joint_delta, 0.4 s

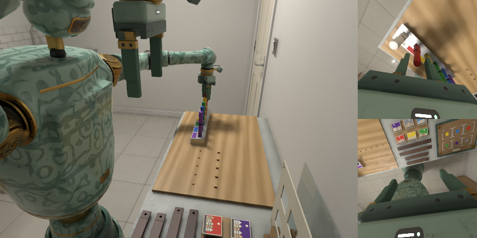R joints 149 36 -96 98 -97 136 -165, 377 -164 478, 0 0 -100, 0 -100 0, 110. L joints 72 82 -61 68 122 -111 -127, 418 644 158, 1 -1 -100, 51 -86 1, 40. Torso joints 300. Base. Camera 512 -542 590, -18 88 -43, 98 20 -1

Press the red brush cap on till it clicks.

R500500500501500500501500 L535529520533546414552500 B500500500
